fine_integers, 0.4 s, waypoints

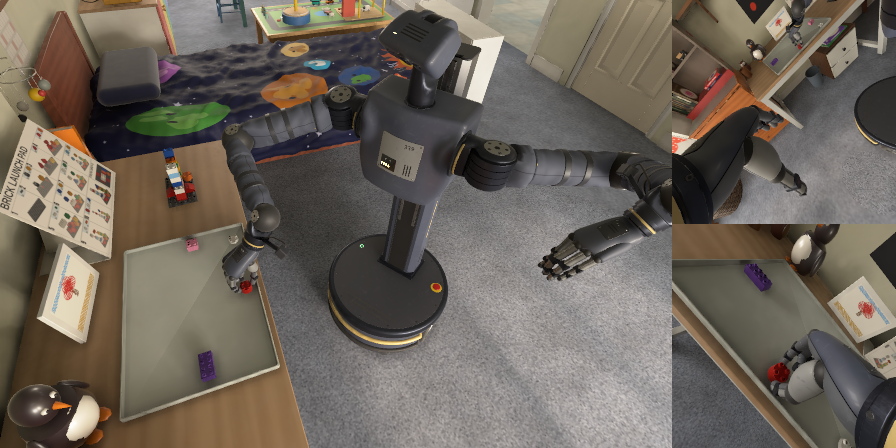R 578 -193 28, 1 0 -100, 96 -26 1, 17, tips 15 24 124, 15 67 126, 6 44 74, -10 40 66, -22 39 60. L 222 470 284, 0 0 -100, -71 70 0, 96, tips 15 12 123, 21 -106 124, 4 -106 125, -13 -107 122, -28 -104 102. Base. Camera 889 329 902, -55 -38 -74, -59 81 2
57825,-19284,2768,24947,19018,55,1656,1495,2365,12450,1501,6664,12604,600,4380,7370,-974,4012,6568,-2170,3913,5976,22221,47004,28450,-12073,28997,-63,9600,1512,1201,12308,2106,-10567,12423,400,-10622,12529,-1251,-10688,12155,-2812,-10440,10220,0,0,0

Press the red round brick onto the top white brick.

57768,-19359,4051,24948,19018,54,0,1914,6152,10931,2124,3088,10923,604,4392,6904,-971,4013,6104,-2054,4012,5640,22155,47087,28408,-12118,28993,-49,9600,1512,1198,12309,2106,-10567,12423,400,-10622,12529,-1251,-10688,12155,-2812,-10440,10220,-13,0,-5
